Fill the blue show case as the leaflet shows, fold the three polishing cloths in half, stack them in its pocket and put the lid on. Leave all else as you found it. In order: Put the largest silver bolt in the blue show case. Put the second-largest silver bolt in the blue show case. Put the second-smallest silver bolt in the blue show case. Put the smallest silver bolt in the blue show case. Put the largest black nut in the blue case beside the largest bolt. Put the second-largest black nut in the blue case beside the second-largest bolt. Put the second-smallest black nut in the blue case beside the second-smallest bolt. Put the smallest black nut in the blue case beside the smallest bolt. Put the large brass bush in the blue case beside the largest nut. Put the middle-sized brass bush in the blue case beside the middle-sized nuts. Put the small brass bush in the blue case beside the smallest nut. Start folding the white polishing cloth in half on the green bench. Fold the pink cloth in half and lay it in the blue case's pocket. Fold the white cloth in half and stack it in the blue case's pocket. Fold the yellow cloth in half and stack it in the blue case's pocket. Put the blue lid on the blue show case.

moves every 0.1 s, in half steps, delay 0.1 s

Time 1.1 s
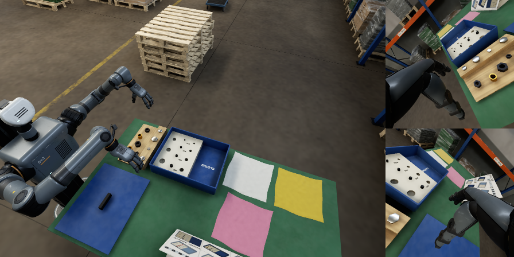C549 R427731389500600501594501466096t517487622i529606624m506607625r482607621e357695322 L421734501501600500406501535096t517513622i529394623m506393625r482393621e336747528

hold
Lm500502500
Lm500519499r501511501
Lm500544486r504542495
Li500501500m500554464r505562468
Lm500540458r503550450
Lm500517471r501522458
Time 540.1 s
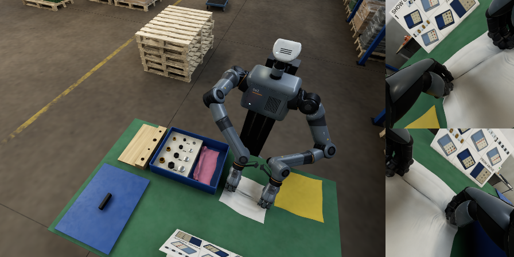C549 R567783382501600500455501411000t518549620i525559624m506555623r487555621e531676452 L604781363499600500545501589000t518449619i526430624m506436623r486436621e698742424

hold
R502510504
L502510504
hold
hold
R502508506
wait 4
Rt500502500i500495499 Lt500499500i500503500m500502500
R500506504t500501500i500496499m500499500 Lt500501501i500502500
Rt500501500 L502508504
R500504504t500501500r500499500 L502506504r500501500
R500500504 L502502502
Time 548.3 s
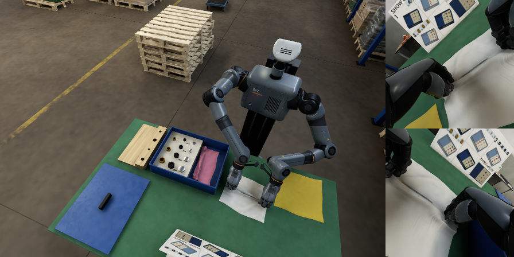C549 R567781382501600501455502411000t517545624i524554626m506550626r487548621e531675453 L605780363500600501545499589000t518452621i525435623m506437624r486438621e698742423

Rt500485500i501512500m500515500r498517501 L500496498t499521503i500497501m500495501r499494500
R500498502t500482500i501514500m500511500r499511500 L498496500498500500500
R500496502i501507499m500509499r499509500 L498496500
R500496500498500500500 L500496498t500504500
R500496500 L500496498500500502500
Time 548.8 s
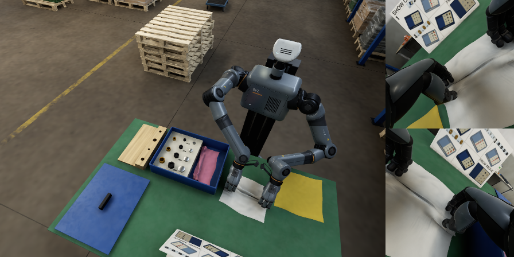C549 R567780382501600501455501411024t517527624i525568625m506566624r486566621e531674453 L605779363500600501545500589025t517473624i525433624m506432625r486432621e698742423

Lt500501500
R500498500 L500498500498500500500
R500496500500500502500 L500496498
L500496498
R500498500 L500496498
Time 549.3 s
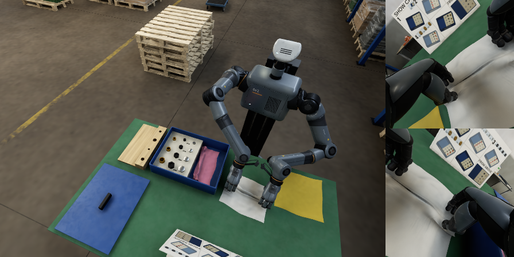C549 R567780382500600500455500411026t517526624i525568624m506568624r486568621e531673453 L605778362499600500545501589026t517475624i525433624m506432625r486432621e698742423

R500498500 L498496498500502502500
R500496500
R500496500498500500500 L500498500498500500500
hold
hold
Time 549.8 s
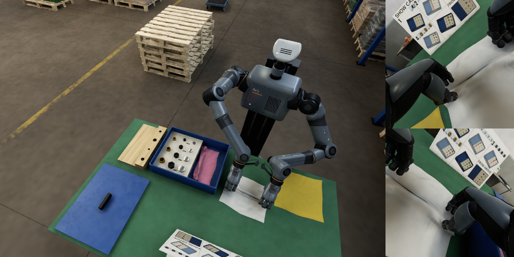C549 R567779382500600500455500411026t517526624i525568624m506568624r486568621e531673453 L604777362499600499546502589026t517475624i525433624m506432625r486432621e698741423

hold
R498500500504500498500 L500500498504500498500
R498500498508500496500 L498500498508500496500
R498500496510500496500 L496498496510500496500
R498500496512500494500 L496498494512500494500
R498500496512502494500 L496500492512500494500
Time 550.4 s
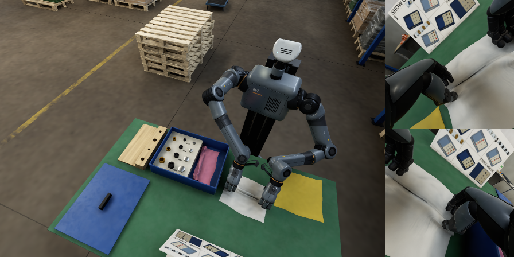C549 R567779382502600505455505411026t517526624i525568624m506568624r486568621e530674454 L604777362501600504545496589026t517475624i525433624m506432625r486432621e696741421

R498500498512502494500 L496500492512500494500
R498500496514500492500 L498500494514500492500
R496500496514500492500 L496498494514500492500
R496502496512500494500 L496500494512500494500
R498502496512500494500 L496502496512500494500
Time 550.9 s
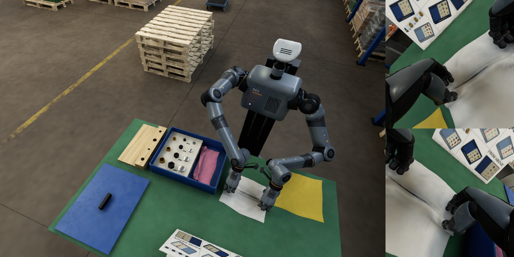C549 R567779381509598517455519413026t517526624i525568624m506568624r486568621e528677454 L603777360507598517545482587026t517475624i525433624m506432625r485432621e691739416

R500504498508500494500 L498504498510500496500
R500508500504500496500 L498506498
R500508500 L500508500502500498500
R500506500 L500506500
L500504500
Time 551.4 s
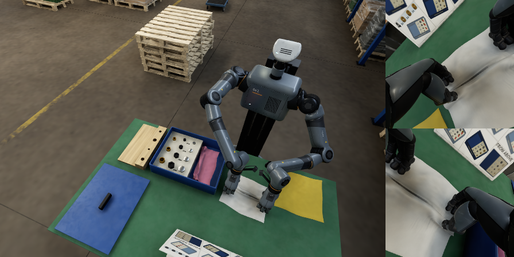C549 R567781381513596523456527414026t517526624i525568624m506568624r486568621e528681454 L603779360511597524544474586026t517475624i525433624m506432625r485432621e687739413

hold
hold
hold
R500502500
L502502500
R502502502 L502504502
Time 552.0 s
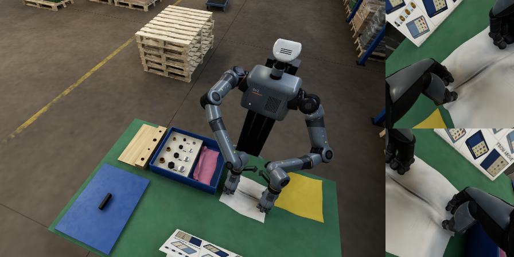C549 R566781381513596523456527414026t517526624i525568624m506568624r486568621e528681454 L603780360511597524544474586026t517475624i525433624m506432625r485432621e687739413

L500504502
R500502502 L500504502
L500506502
R500502500
R500504500 Li500499501
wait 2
Li500498500
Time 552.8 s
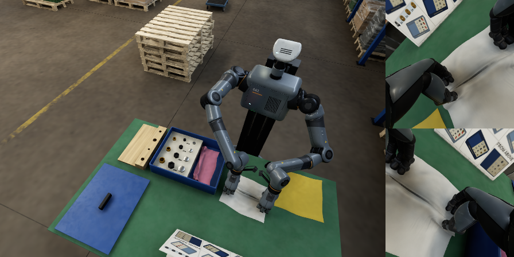C549 R567781381513597523456526414026t517526624i525567624m506568624r486568621e528681454 L603780360511597523544475586026t517475624i525433624m506432624r485432621e687739414

Ri500501501
hold
R498504498 L500506498i500498501
R496504494i500502500 L496506494
R494504490 L494506490i500497501
R494504486 L494506488
R492504484i500505501 L492506484500500500500i501493501
R492506484 L492506482m500498501
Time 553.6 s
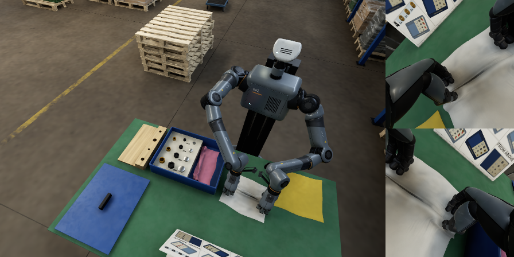C549 R566782379513596523456526414025t517525624i525565624m506568624r486568621e529683453 L602780358511597524544474586024t517475624i525436624m506434624r485432621e686739413

R490506482i501506501m500500501 L492506482i501491502m500497501
R490506482i501507502m500501501 L490508482i501491502
R490508482i501508502 L490508480i501490502m500496501
R488508480i501509502 L490510480i501489502
R488510480m500503501 L490510478i501489502m500496501
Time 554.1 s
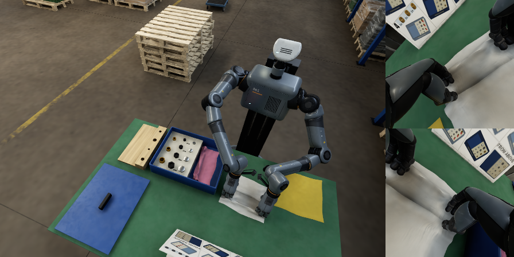C549 R564782376513596523456526414023t517525624i525564624m506566624r486568621e530685453 L600780354511597523544474586024t517475624i525436624m506433624r485432621e683738411

R488510480i501511502 L490510478i501488502
R488510478i501513502m500504501 L490510478i501487502m500496502
R488510480 L492512480
R488510482i501514502m500505502 L492512482i501486502m500496502
R490510482i501515502 L494512484m500495502
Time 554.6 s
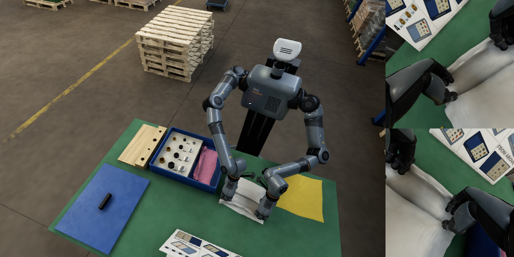C549 R562782372513596523456526414023t517525624i525564624m506566624r486568621e531688452 L598780350510597523544475586025t517475624i525435624m506433624r485432621e679737409

R490510486i501515502m500505502 L494512484i501486502
R492510488i501515502 Li501486502m500494501
L496512490i501486502
R494512494i501514502 Li501485502
Ri501514502m500505501
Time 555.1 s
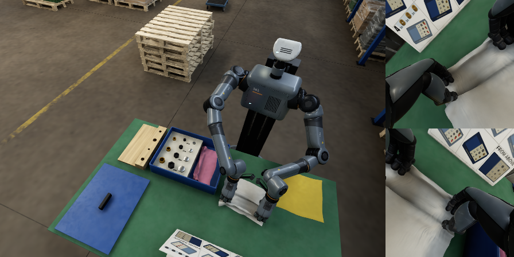C549 R561782370513597523456526414025t517525624i525567624m506567625r486568621e532689451 L597780349510597523545475586026t517475624i525434624m506432624r485432621e678737408

Ri501515502
Li501485502
hold
R494512492504500500500 L498512492504500498500
R494510492510500496500i501515502 L498512492508500494500m500497502
R494510492514500494500 L498512492514500492500
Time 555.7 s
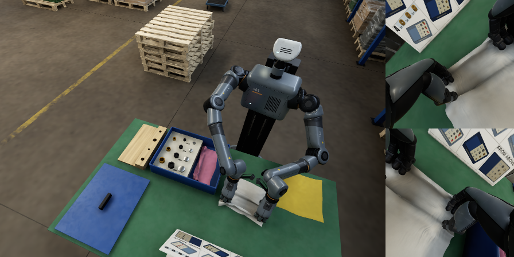C549 R561782370513596524456527414027t517525624i525567624m506569625r486568621e532689451 L597780349511596524545473585027t517475624i525432625m506430625r485432621e677737408

R494510494516500492500i501515502 L498512492516500490500i501485501m500498501
R494512496518500492500m500502501 L498512494518498490500m500499501
R496512496518500492500m500501501 L500512496518498490500
R496512498516500492500 L502514498516500492500
R498512502514500494500m500499500 L502514500514500492500i501489501m500501500
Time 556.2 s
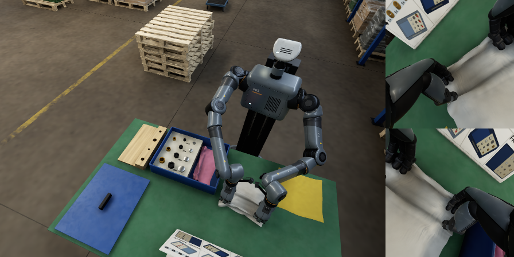C549 R561781369520591537459542419028t517525624i526569625m506571625r486568621e535694450 L597779348518591537542459581029t517475624i526429625m506429626r485432621e671734404

R500512506510500496500i501513502 L504514504510500494500
R502512508i501511501 L506514508506500496500i501491501m500502499
R504512512i501510501m500498499 L506512510i501493501
R506512514i501508501 L506512512i500495501
R506510514i501506501 L508512514i500498501
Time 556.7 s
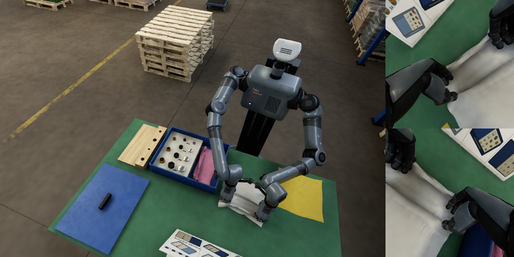C549 R561780370522589540460546421030t517525624i526575626m506569625r486568621e535694450 L597778349519589540541455579031t517475624i526424625m506431625r485432621e670733403

R506508516i500503500 L508510516i500501501
R508508516506500500500i500499500 L508510516i500504501
R508508516i500496500 L508510516i499508500
R508506514i499493499 L508506514i499509499
R506504512i499492499 L506504512i499508499
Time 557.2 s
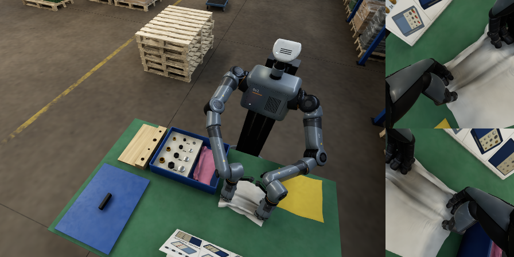C549 R562779373522589541460546421031t517525624i526577626m506568625r486568621e533692451 L599778352520589541541455579030t517475624i526426626m506431625r485432621e672734404

R504500508i499493499 L504500506i500505499
Li500502499
hold
hold
hold
R500498500498500502500 L500498500498500502500
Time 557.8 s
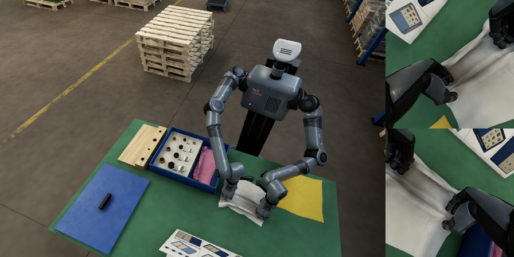C549 R563779374522588542460548422027t517525624i525568625m506568625r486568621e533692451 L600778353521588542541453578027t517475624i525432625m506431625r485432621e673734405

R500496502494500502500 L500494500496500502500
R502492502492500504500 L502492502492500504500
R502490502490500506500 L502490502490500506500
R504488502488500506500 L502488502488500506500
R504488504486498506500 L504486502486500506500
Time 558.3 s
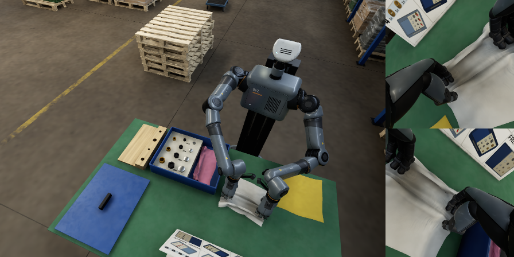C549 R563777374519591536458541419027t517525624i525568625m506568625r486568621e531689452 L600776353517592536542460581027t517475624i525432625m506431625r485432621e676735406

R506490506486498508500 L506488506486500508500
R508490510484500508500 L506490510486500508500
R510494516484500508500 L510494516484500508500
R512496522484500508500 L514498520484500508500
R514498526484500508500 L514500524484498508500
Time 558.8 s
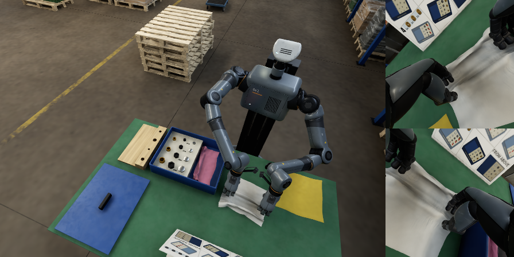C549 R565775376512597522457525413027t517525624i525568625m506568625r486568621e528681454 L602774355511597522545476586027t517475624i525432625m506431625r485432621e684737410

R514500526484500508500 L514500524484498508500
R514502526486500508500 L514502526486500508500
R514502524486500508500 L514502526486500508500
R514502526486500508500 L516502524484500508500
R516500526484500508500e518474494 L516502524484500508500
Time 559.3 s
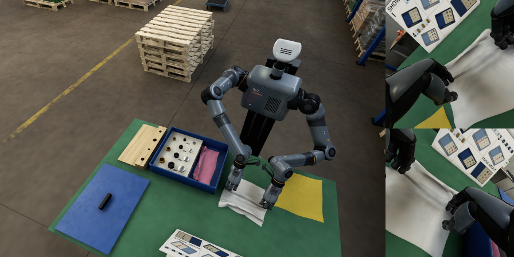C549 R569776383504600507455508411027t517525624i525568625m506568624r486568621e528673455 L605774361502600507545493589027t517475624i525432625m506431625r485432621e694740419

R514502526484500510500 L514502526484500508500
R516502526484500510500 L514502526484500508500
R516506526486500508500 L516506528486500508500
R514508526488500506500 L514508528488500506500
R512514524490500504500 L512514524490500504500
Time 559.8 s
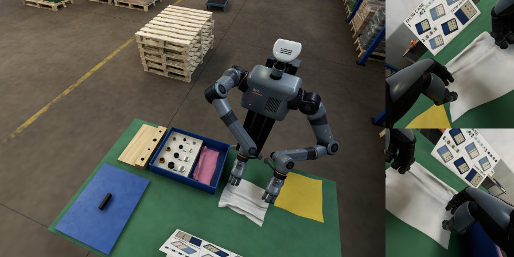C549 R573777390497600493455492411027t517525624i525568625m506568624r486568621e533669453 L609775368495600492545509589027t517475624i525432625m506431625r485432621e704742429

R510516518494500504500 L508518518494500504500
R506518512 L506518512
R504516508498500500500 L504516508
R502514504 L500514504
R500510502 L498510502498500500500
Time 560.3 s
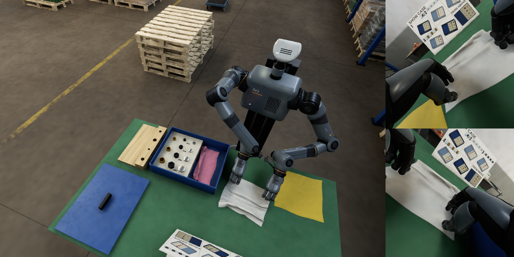C549 R575781394495599488456487411027t517525624i525568625m506568624r486568621e534671451 L611779372493599488544514589027t517475624i525432625m506431625r485432621e708743436

hold
hold
R500500500
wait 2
R500502500 L500502500
R500504500 L500506500
L500506500
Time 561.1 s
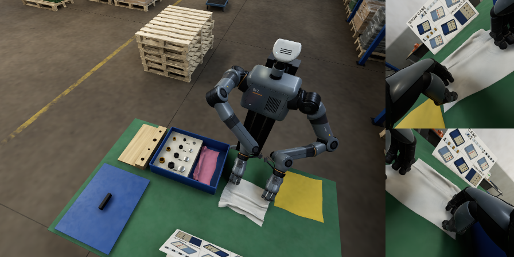C549 R575782394495599488455487411027t517525624i525568625m506568624r486568621e535673451 L611780372493599487544515588027t517475624i525432625m506431625r485432621e708744437

L500506498
R498504500
hold
R500504498
R500506498
hold
R498504498
hold
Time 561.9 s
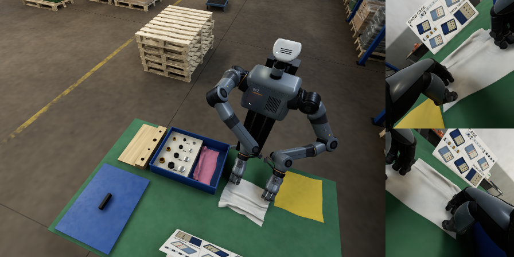C549 R575782394495599488455487411026t517526623i525568625m506568624r486568621e535673451 L611780372493599487544515588026t517475624i525432625m506431625r485432621e707744437

hold
R500504502 L500506502
R500504504 L502506504
R502504506 L504506508
R502504510t500498501 L504506512
R504504514500500502500t499497501 L504506518t501503500
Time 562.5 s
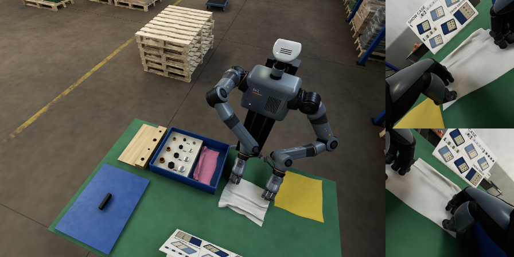C549 R575782395495599488455487411024t517528623i525568625m506568624r486568621e535673451 L611781373493599487544515588023t517471623i525432625m506431625r485432621e708744438

R506502518t499494501 L506504520t501505501
R506502520 L508504522t501507501
R506502520t499492501 L508504522t500508501
R506504520t499492501 L506504522t500508501
R506504520t499492501 L508504522t499508501
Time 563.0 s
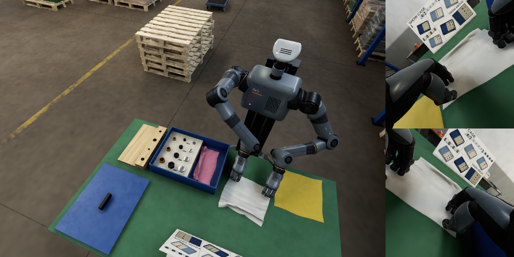C549 R576782399494599488455486412024t517528623i525568625m506568624r486568621e535672451 L613781378493599487544515588023t518471623i525432625m506431625r485432621e710744441

R508504520t499491501 L508504522t499508502
R508504520 L508504522t499508502
R508504522t498490502 L508504522
R508504522 L508504522t499508501
R506504520t498490502 L508506524
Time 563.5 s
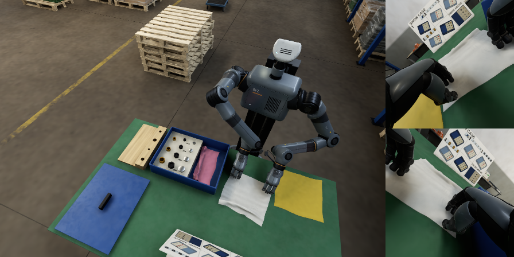C549 R578782403494599487455486412025t517528623i525568625m506568624r486568621e535672451 L615780383492599487544515588026t517474624i525432625m506431625r485432621e713743445

R506506522t499489501 L508506524t500508501
R506506522 L508506524t500508501
R508506522 L506506522
R508506522t499489501 L506506522
R508506520t499488501 L506506522
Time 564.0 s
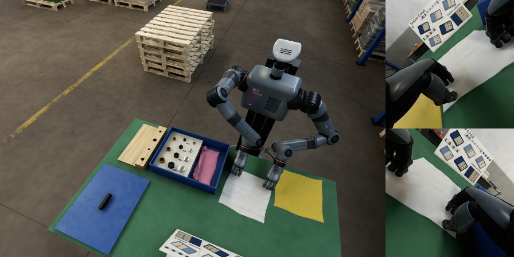C549 R579782408494599488455486412025t517527623i525568625m506568624r486568621e535672451 L616780388493599487544515588026t517474623i525432625m506431625r485432621e715742449

R506506520 L506506520
R506506518 L506506516e510492506
R504506514 L506506514
R504506512t498489502 L504506510
L502506508
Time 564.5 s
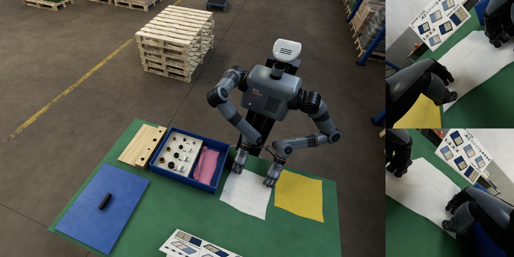C549 R580782411494599487455486412026t517526623i525568625m506568624r486568621e535672451 L618780392493599487544515588026t517474623i525432625m506431625r485432621e717741452

Lt499509501
hold
Rt498488501
Rt498487501
R502504506 L502504502
R502502504 L500502500
R500500502 L500498498t500508501
R500498500 L500496498
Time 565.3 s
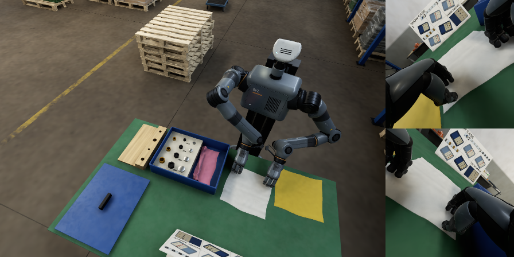C549 R580782411494599488455486412029t516523624i525568625m506568624r486568621e535672451 L618780392493599487544515588028t516476624i525432625m506431625r485432621e717741452

R500496498t500494500 L498494496t500504501
R498494496t500498500 L498492494500502500500t500500501
R498494496t501504500 Lt500494500
Rt501509499 L500498498500500500500t500493499
Rt501509499 Lt500494499
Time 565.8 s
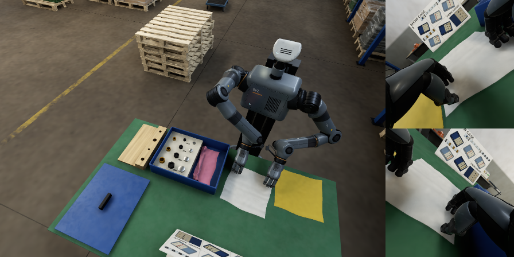C549 R580780411494599488456487411036t516516625i525568625m506568624r486568621e535671451 L617779391493599488545514588032t517480625i525432625m506431625r485432621e717741450

hold
hold
R496498494502500498500 L496498496502500500500
R492496488504500498500 L494496490504500498500
R490496484504500498500 L492496484504498496500
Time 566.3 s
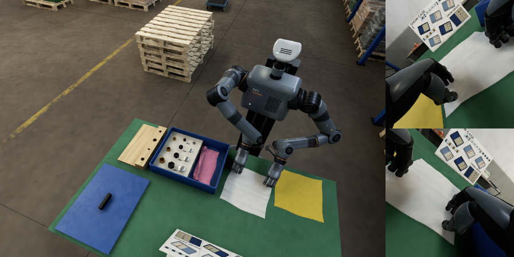C549 R580780410494599488455487411027t517525624i525568625m506568624r486568621e535670451 L617779391493599488545514588027t517475624i525432625m506431625r485432621e716741450

R488494482504500498500 L490494480504498498500
R486492478506498496500 L488492478506498498500
R484490474508498496500 L486490476508498496500
R482490474508500496500 L484490472508500496500
R482492472506500496500 L484492470508500496500
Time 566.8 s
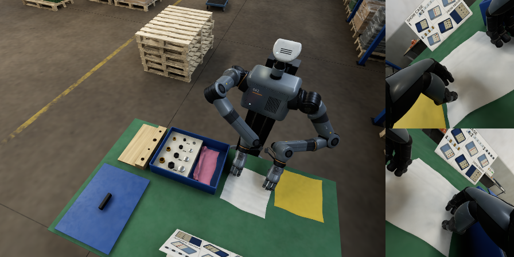C549 R576778405497600494456493411027t517525624i525568625m506568624r486568621e532668454 L614777386496600494544508590027t517475624i525432625m506432625r485432621e711743443

R484496472506498496500 L486496472506498496500
R484500472506498496500 L488500472504498496500
R484502470506498496500 L486500472504498498500
R486502470506498498500 L486502472506498498500
R486502470504500498500 L486502470506500498500
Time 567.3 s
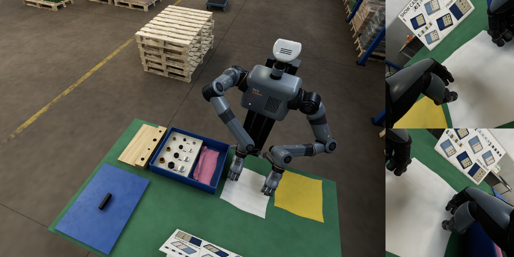C549 R572778397501600500457500410027t517525624i525568625m506568624r486568621e529667456 L610776378499600499543501590027t517475624i525432625m506431625r485432621e704745434

R486502470504500498500 L486500470504500498500
R486500472504498498500 L486500472504498498500
R486502472504498498500 L486502474504498498500e480496474
R486506474504500496500 L488506476
R490510480504500498500 L492510480502500498500
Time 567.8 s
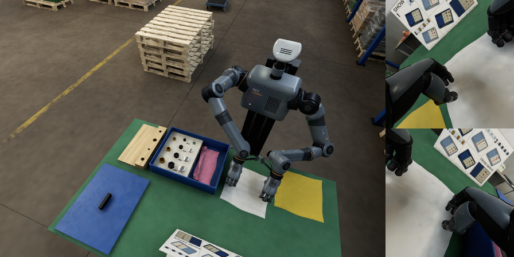C549 R568778389502600505458505409027t517525624i525568625m506568624r486568621e529670455 L606777370501600505542495591027t517475624i525432625m506431625r485432621e698745427

R492510486 L494512488
R496512492 L496512492
R498512496 L498510496
R500508498 L500508500
R500504500
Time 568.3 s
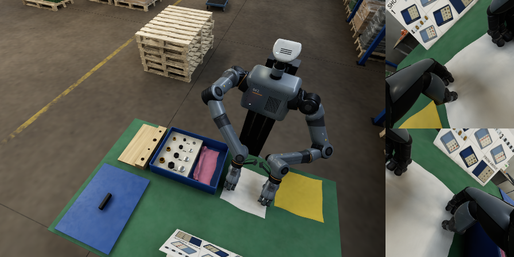C549 R566781385503600506458507410027t517525624i525568625m506568624r486568621e529673454 L605780367502600506542494591027t517475624i525432625m506431625r485432621e695745425

hold
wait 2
R500502500 L500502500
R500504500 L500506500
R500506502 L500506502
R500506502 L500506502
